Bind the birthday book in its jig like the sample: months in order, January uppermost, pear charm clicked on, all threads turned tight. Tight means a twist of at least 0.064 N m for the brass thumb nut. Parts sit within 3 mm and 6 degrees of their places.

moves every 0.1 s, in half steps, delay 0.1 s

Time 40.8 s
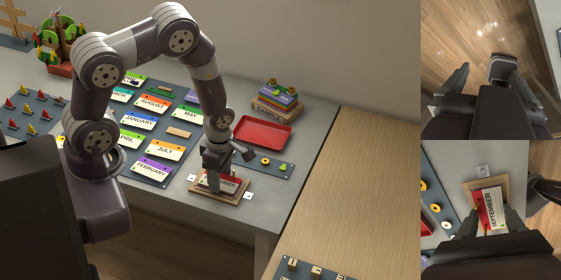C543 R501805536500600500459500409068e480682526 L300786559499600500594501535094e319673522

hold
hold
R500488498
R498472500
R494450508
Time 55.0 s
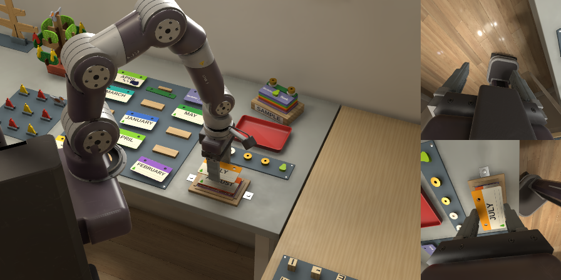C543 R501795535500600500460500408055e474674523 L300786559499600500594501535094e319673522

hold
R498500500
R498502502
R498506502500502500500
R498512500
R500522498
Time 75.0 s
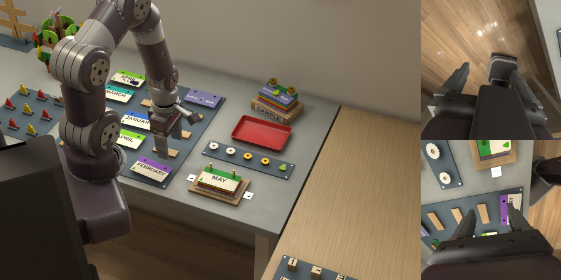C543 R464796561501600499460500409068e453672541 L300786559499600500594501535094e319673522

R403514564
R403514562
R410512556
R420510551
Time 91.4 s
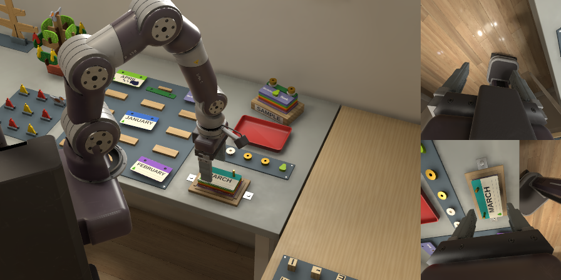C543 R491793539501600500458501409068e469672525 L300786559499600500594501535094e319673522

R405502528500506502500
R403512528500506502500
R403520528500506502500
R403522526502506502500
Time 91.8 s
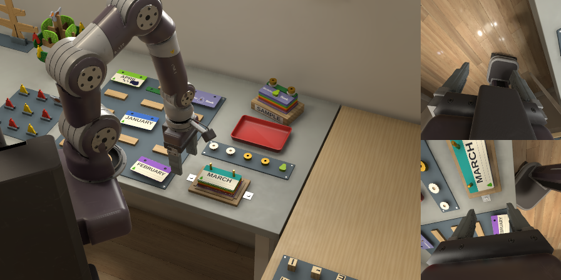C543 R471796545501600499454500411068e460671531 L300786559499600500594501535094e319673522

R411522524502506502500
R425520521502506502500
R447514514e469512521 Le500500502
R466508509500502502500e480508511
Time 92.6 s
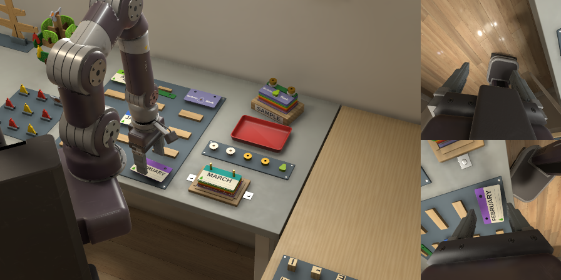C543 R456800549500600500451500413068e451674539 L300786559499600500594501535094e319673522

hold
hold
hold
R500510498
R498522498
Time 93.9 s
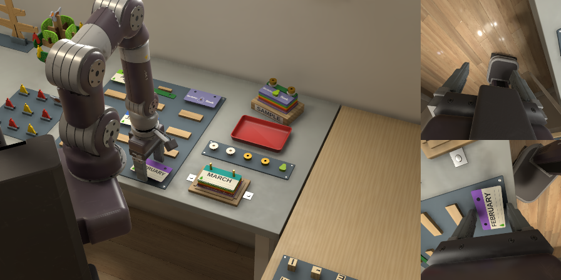C543 R456807549500600500451500413068e451680540 L300786559500600500594501535094e319673522

R500498498500500500484
hold
hold
hold
R500494498
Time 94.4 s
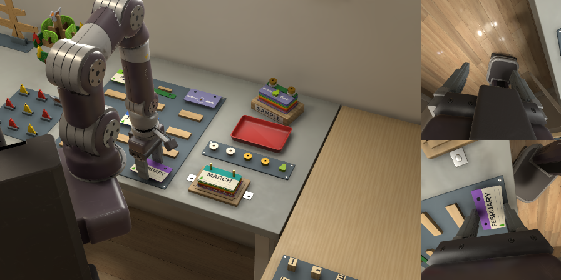C543 R455807549500600500451500413055e451680540 L300786559500600500594501535094e319673522

R500484498500500500495
R508466494e508466504 Le500500498
R520448491e520448503 Le500500496
R545446484
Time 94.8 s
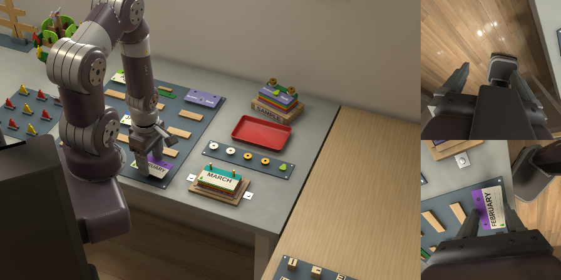C543 R457800549500600500451500413055e453674540 L299786559500600500594500535094e319673522

R571458475500496500500
R593474468500494498500
R602488464498492498500
R589496468498494498500
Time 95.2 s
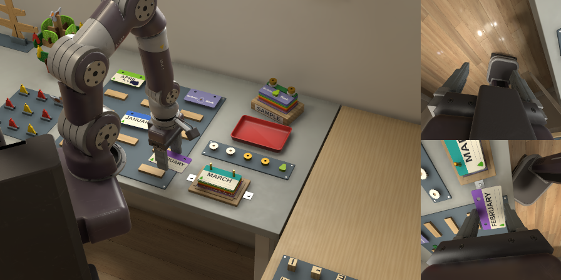C543 R474794544500600500454500411055e462669532 L300786559500600500594500535094e319673522

R567498477498496498500
R549498482
R541498484500498498500
R539500484500498498500
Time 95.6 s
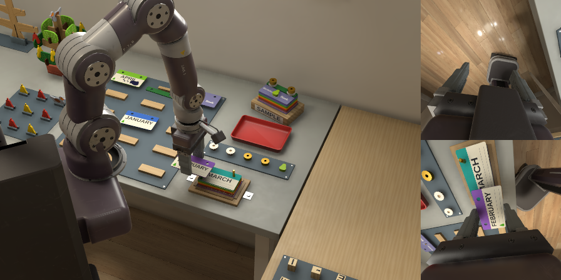C543 R486794540500600500456500410055e469670528 L300786559500600500594500535094e319673522

R545500484500496500500
R559500480500496500500
R561500478500496500500
R547498482
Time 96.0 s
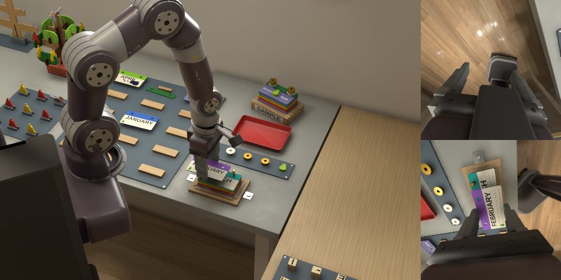C543 R498795536499600500459500409055e475672525 L300786559500600500594501535094e319673522

R528498489
R512498494
R504498498
hold
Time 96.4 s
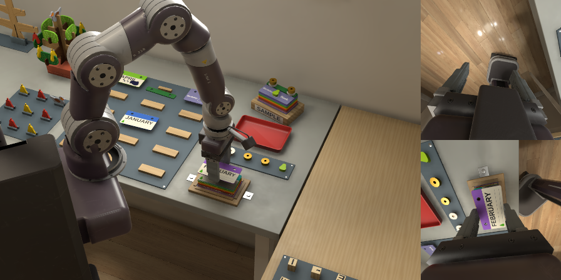C543 R501795535500600500459500409055e477672524 L300786559499600500594501535094e319673522

hold
hold
hold
R500498498
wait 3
R498500500500498500500
R496500502
R496504502
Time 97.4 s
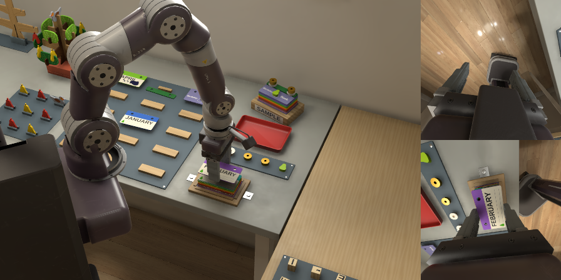C543 R501795536500600500460500408055e477673525 L300786559499600500594501535094e319673522

R498508500
R500514498
R500518498
R500520498
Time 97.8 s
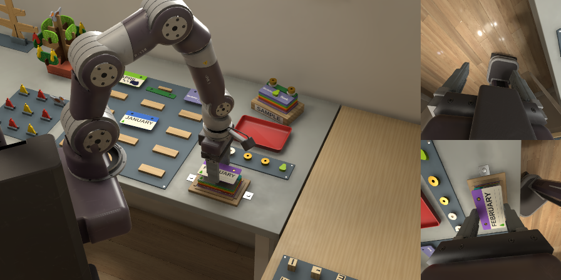C543 R500797536500600500460500408055e478675525 L300786559499600500594501535094e319673522

R500520498
R500520498
hold
hold
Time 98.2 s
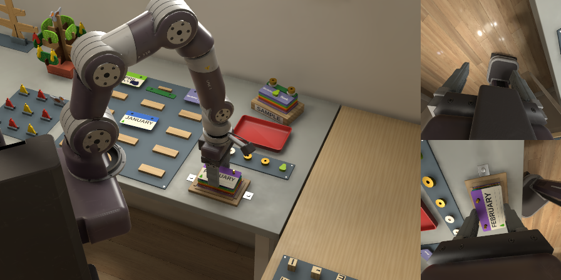C543 R500801536500600500460500408055e480677526 L300786559500600500594501535094e319673522

hold
R500498498500500500513
hold
hold
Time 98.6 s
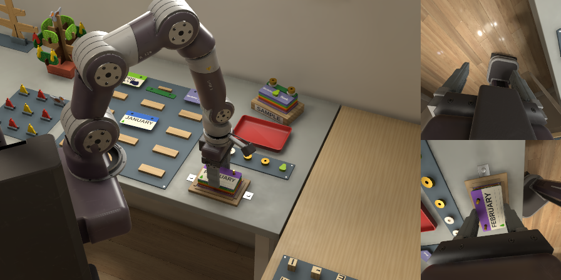C543 R500801536500600500460499408067e480677526 L300786559499600500594501535094e319673522

hold
R498496498
R496484498
R494472504
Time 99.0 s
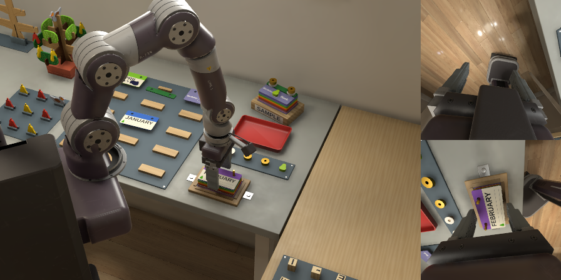C543 R500799536500600500460499408068e479676526 L300786559499600500594501535094e319673522

R475464525
R454464548
R435476569502498500500
R425492581
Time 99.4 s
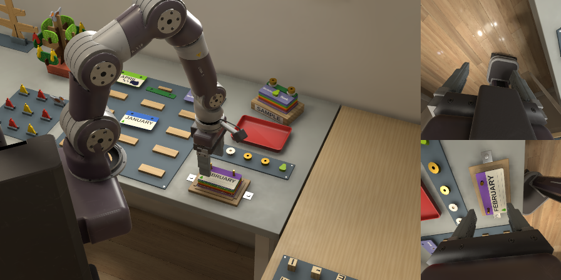C543 R492793545500600500460500408068e471671530 L300786559499600500594501535094e319673522

R418504587
R418508587500498502500
R418512587
R418512587502498502500
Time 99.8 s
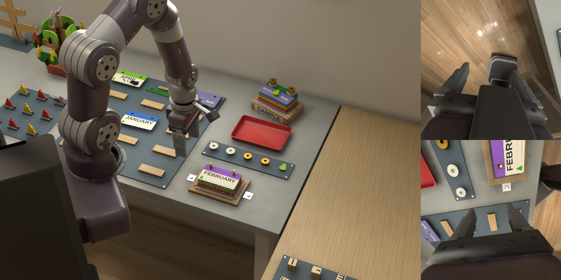C543 R474796565501600499461499408068e461672543 L300786559499600500594501535094e319673522

R418512585504496502500
R418512585
R420512587
R420512585502498502500
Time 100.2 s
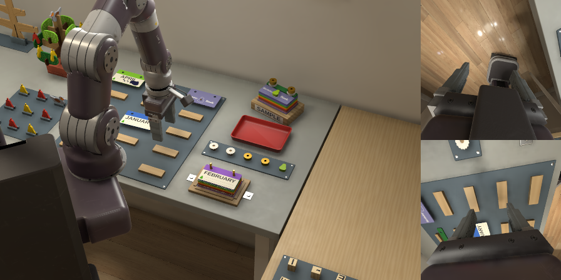C543 R458798583501600499463500407068e450676554 L300786559499600500594501535094e319673522

R423510581
R431510571502498502500
R450506554
R469504533
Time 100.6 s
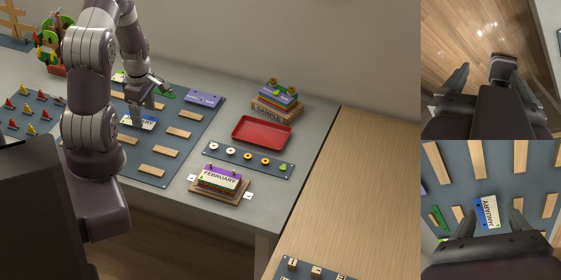C543 R445800596501600499464500407068e442681562 L299786559499600500594501535094e319673522

R483502517
R492500506
hold
hold
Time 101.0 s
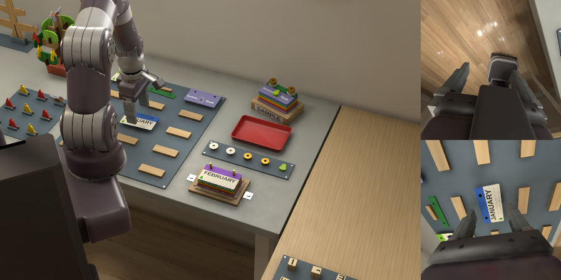C543 R444801598500600500464500407068e440682563 L300786559499600500594501535094e319673522

hold
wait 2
R500510498
R500522498
R500530500
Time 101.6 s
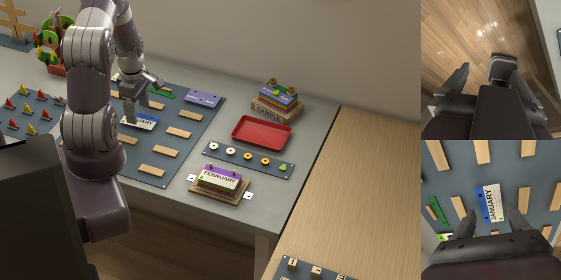C543 R444802598500600500464500407068e440684564 L300786559500600500594501535094e319673522

R500526500
R500518498
R500508498
hold
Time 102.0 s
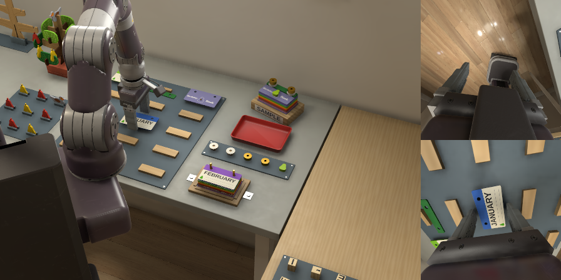C543 R444807598500600500464500407068e441687566 L300786559499600500594501535094e319673522

hold
R500498498500500500484
hold
hold
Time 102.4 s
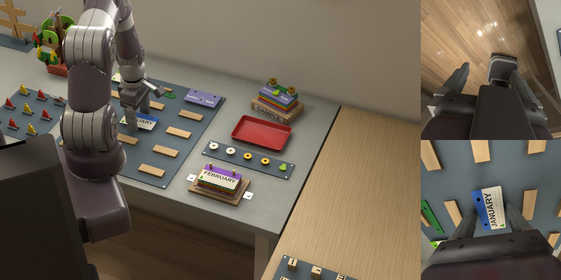C543 R444808598500600500464500407055e441688566 L300786559500600500594501535094e319673522

hold
R500496498
R500486498500500500495
R502474494
R515462481
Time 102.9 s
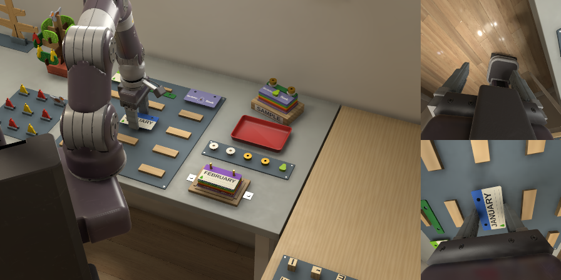C543 R444806598500600500464500407055e441686565 L300786559499600500594501535094e319673522

R532456461
R552462442
R565474429500502500500
R571484421
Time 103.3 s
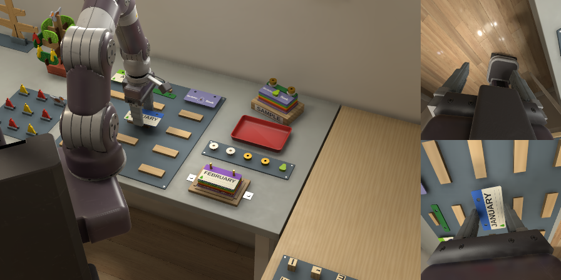C543 R452798589500600500464500407055e447677557 L300786559500600500594500535094e319673522

R573488419498502498500
R571490417498502498500
R571490417498502498500
R573490417498502498500
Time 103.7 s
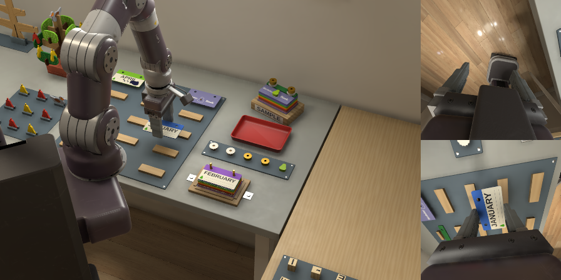C543 R466796573499600501463501407055e456673547 L300786559500600500594500535094e319673522

R573492417498502498500
R573494419498502498500
R573494419498502498500
R573496417498502498500
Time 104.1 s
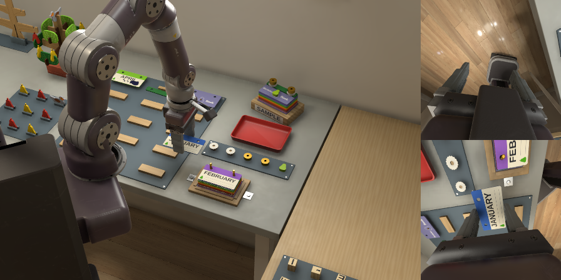C543 R481794557499600501461500408055e466671536 L300786559500600500594500535094e319673522

R571498417
R567500423498502498500
R559502432
R542502450
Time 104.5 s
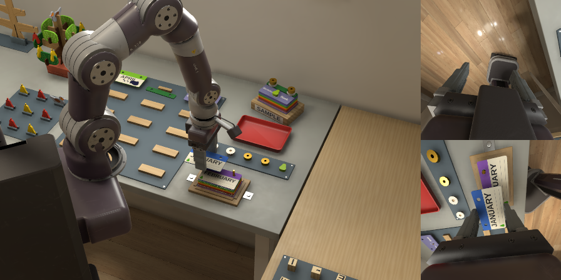C543 R495794541500600501460500408055e474672527 L300786559500600500594500535094e319673522

R525500469
R515500485
R506500492
hold
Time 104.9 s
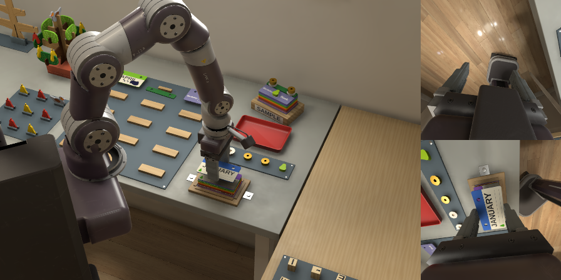C543 R501795536500600500460500408055e477672524 L300786559499600500594501535094e319673522

R500498498
R500498498
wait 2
R498500500500502500500
R498502504
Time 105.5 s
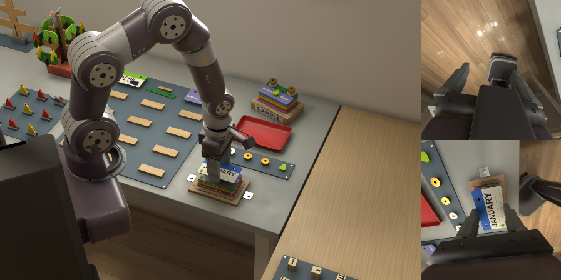C543 R501795535500600500459500409055e477672524 L300786559499600500594501535094e319673522

R498506502
R498508500
R498512498
R500514498
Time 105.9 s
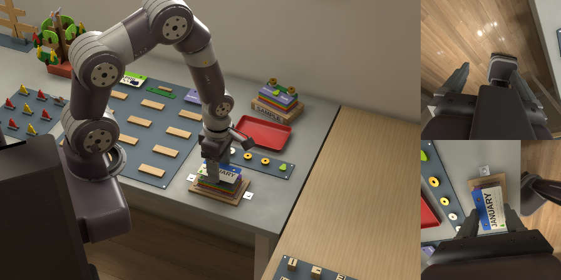C543 R500797536500600500459500409055e478674525 L300786559499600500594501535094e319673522

R500516498
R500518498
R500512498
R500504498
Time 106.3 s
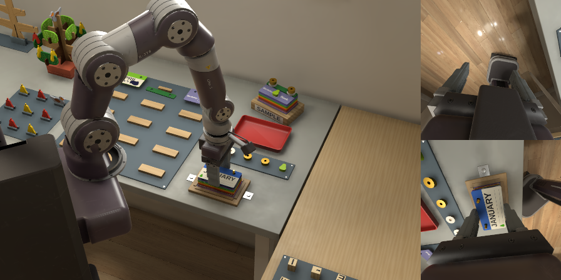C543 R501800536500600500459500409055e480677526 L300786559499600500594501535094e319673522

R498500498
hold
hold
R498500498500500500513
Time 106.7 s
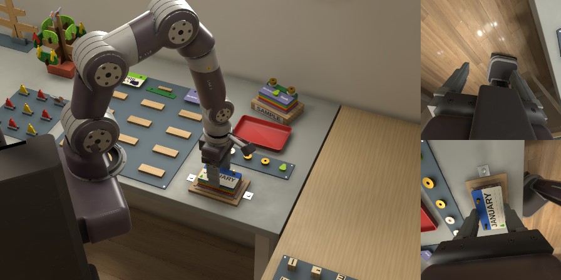C543 R501800536500600500459500409055e480677526 L300786559499600500594501535094e319673522

hold
R498500498
hold
R500492498
R500480500
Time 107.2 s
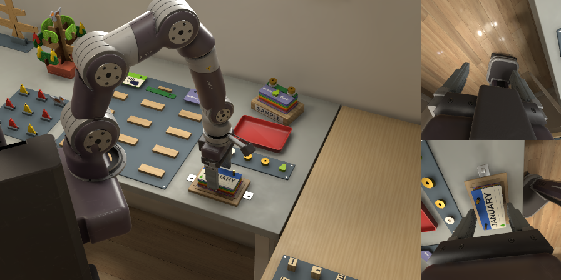C543 R500801536500600500459500409068e480677526 L300786559499600500594501535094e319673522

R497470514
R492462540
R489468568
R486482592
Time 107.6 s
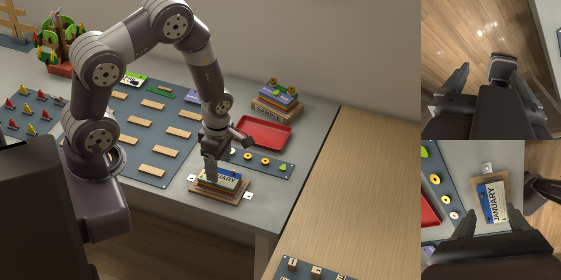C543 R500794542501600500459500409068e475672529 L300786559499600500594501535094e319673522

R486498604
R484504607502500502500
R484506607
R484508605
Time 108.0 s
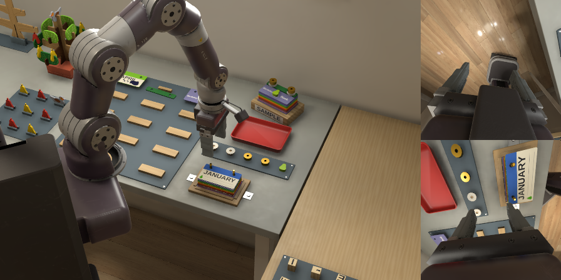C543 R496794566500600499459499409068e472676542 L300786559499600500594501535094e319673522

R484510605
R484510605
R484510605
R484510605
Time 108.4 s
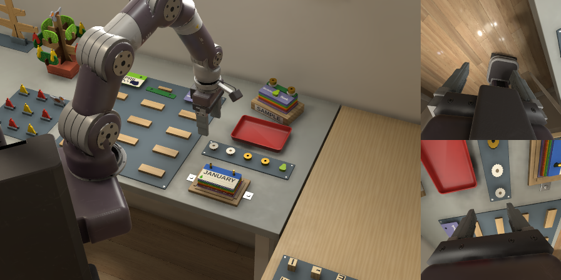C543 R494796585500600499459499409068e469683554 L300786559499600500594501535094e319673522

R484510605
R484510605
R486510600
R486508592
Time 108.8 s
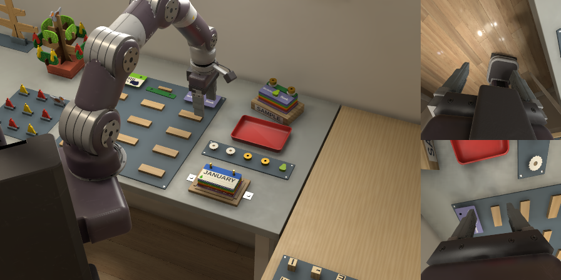C543 R490799610500600499459499409068e467693566 L300786559499600500594501535094e319673522

R489506572
R492504550
R495502528
R498500512
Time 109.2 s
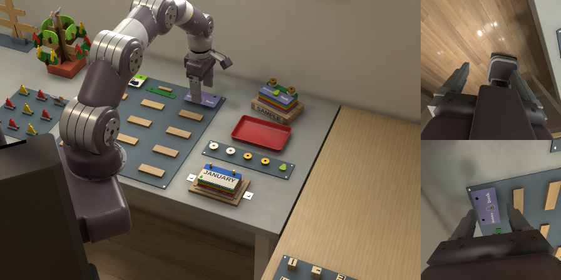C543 R489801621500600499459499409068e465701571 L300786559499600500594501535094e319673522

hold
hold
hold
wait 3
R500510498
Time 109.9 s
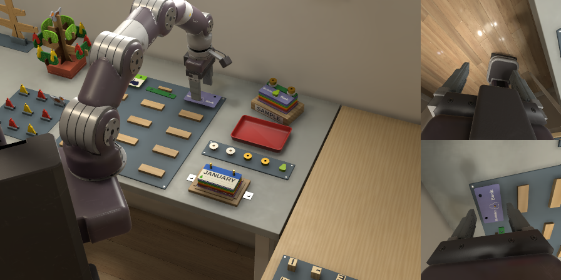C543 R489801622500600500459500409068e465701571 L300786559499600500594501535094e319673522

R500522500
R500530498
R498528498
R498518498
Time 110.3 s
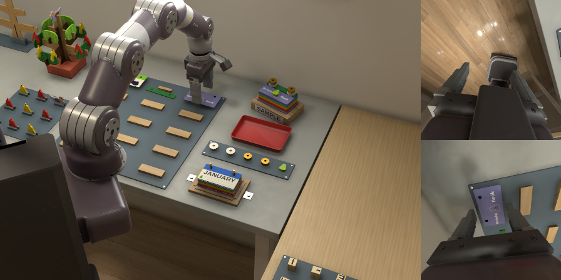C543 R489806622500600499459499409068e466706572 L300786559499600500594501535094e319673522

R498506498
hold
R500498498
hold
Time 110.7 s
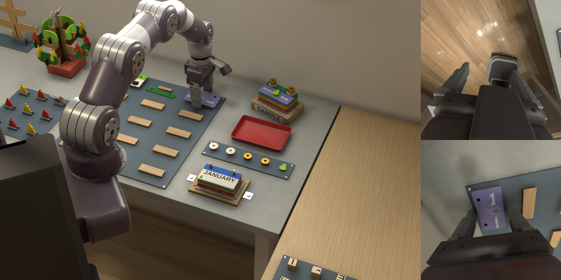C543 R489808622500600500459500409068e466706573 L300786559499600500594501535094e319673522

R500498498502500500484
hold
hold
hold
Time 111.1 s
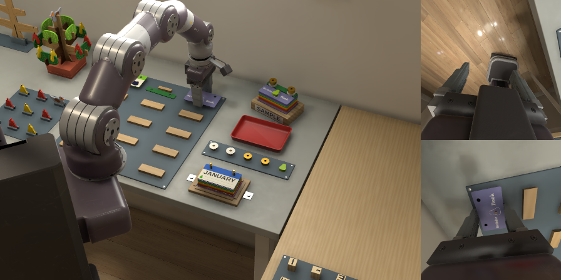C543 R489808622500600500459500409055e466706573 L300786559499600500594501535094e319673522

R498490498
R498480498500500500495
R501466484
R504454460
